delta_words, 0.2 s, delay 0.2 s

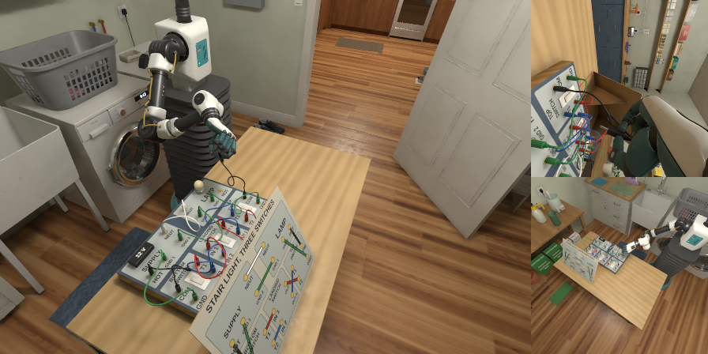R -139 620 764, -20 57 -80, 94 -13 -33, 0, tips 18 36 106, 19 57 107, 6 45 62, -10 43 55, -22 42 50. Base. Camera 830, 2 67 74, 100 -3 0

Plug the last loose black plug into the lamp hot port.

R left 14 down 91 away 6 tipnear 5 ccw 9 tipleft 9t501509496i502491496m500500500r500500500l501499500 B500500500
